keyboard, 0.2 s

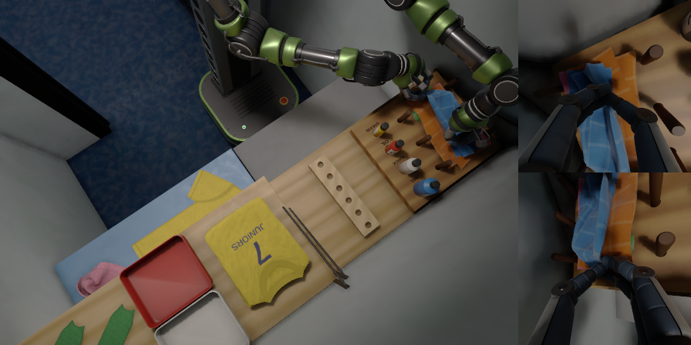R 471 965 424, 63 75 -21, -70 43 -57, 0, tips 0 -7 146, 12 4 147, -12 4 148. L 571 964 281, 32 93 -18, -94 29 -18, 0, tips 0 4 145, 12 1 146, -12 -5 147. Base. Camera 1376, 0 98 19, 100 0 0

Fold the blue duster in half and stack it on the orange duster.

R> a3 f3 s2 L> a2 f4 s1 q1
